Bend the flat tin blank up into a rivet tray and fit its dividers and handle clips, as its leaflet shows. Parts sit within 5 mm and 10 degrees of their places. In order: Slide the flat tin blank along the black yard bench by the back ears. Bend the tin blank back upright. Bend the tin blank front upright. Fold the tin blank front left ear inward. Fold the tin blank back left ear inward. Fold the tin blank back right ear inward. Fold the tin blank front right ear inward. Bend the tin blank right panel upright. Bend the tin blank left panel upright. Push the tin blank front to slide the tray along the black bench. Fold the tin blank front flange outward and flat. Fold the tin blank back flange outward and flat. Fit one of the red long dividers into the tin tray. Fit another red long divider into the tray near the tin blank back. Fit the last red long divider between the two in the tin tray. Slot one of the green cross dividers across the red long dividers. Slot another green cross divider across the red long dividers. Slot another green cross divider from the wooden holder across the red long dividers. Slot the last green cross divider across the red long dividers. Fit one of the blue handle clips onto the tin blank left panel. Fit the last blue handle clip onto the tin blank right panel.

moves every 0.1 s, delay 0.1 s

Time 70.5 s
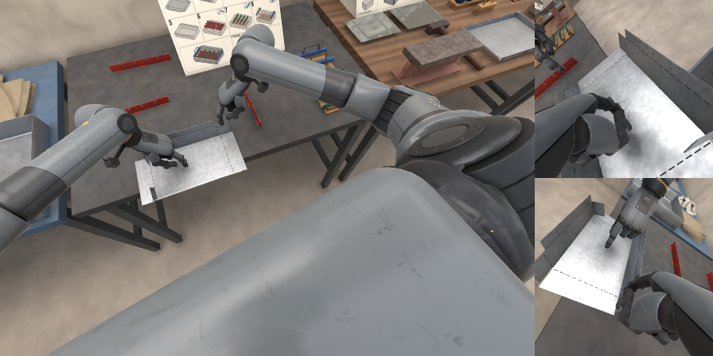C565 R482640377523597501403523494000t535577594i529610620m506540565r487538560e563584328 L421654335479598492409478464000t535423594i530389620m506459564r487463559e396575251

R489527518 L495523497
R494525507 L497521497i500502501
R498516503501500500500 L499520498
hold
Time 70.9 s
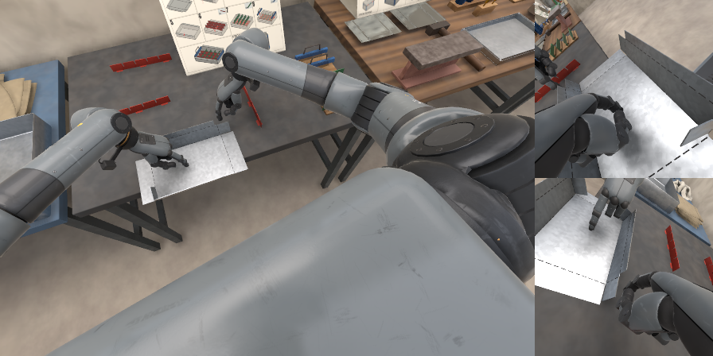C565 R480648381524597500403524497000t535577594i529610620m506540565r487538560e558585329 L421655335483598493409481464000t535423594i530386619m506459564r487463559e396575251

Li500504502
R499503503
Li500505502
Li499505503
R498503503 L498519497i499506503
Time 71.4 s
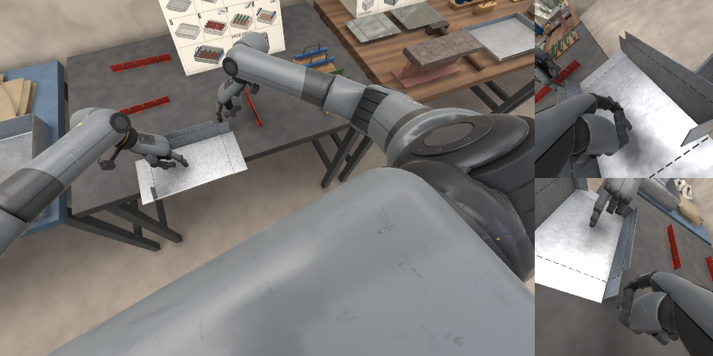C565 R480648382524597501403524497000t535577594i529610620m506540565r487538560e558586329 L421655335483598493408482464000t535423594i530387619m506459564r487463559e396576251

R498505505 Li499507503
R498505506
hold
L498520498
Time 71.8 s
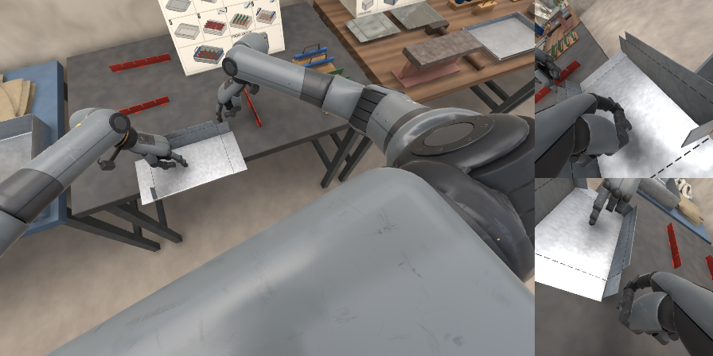C565 R479649382524597501403524497000t535577594i529610620m506540565r487538560e557586329 L421655335483598493408482464000t535423594i530388620m506459564r487463559e396575250

hold
Li499507503
R501503501 Li499508503
R505503496
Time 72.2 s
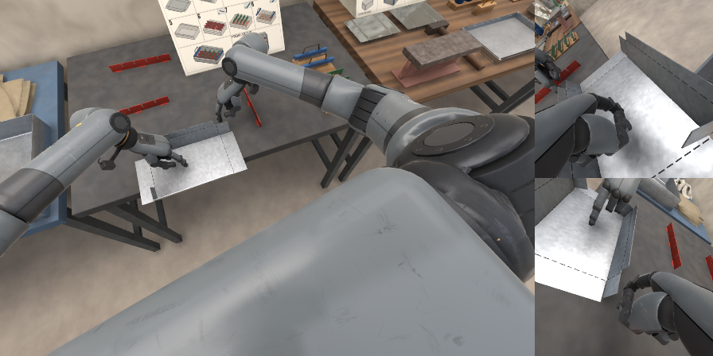C565 R479649382524597501403524497000t535577594i529610620m506540565r487538560e557586329 L421655335483598493408482464000t535423594i530388620m506459564r487463559e396576251

R509503491
R512503487
R510502484499500500500 Li499507502
R504502481 L497520497
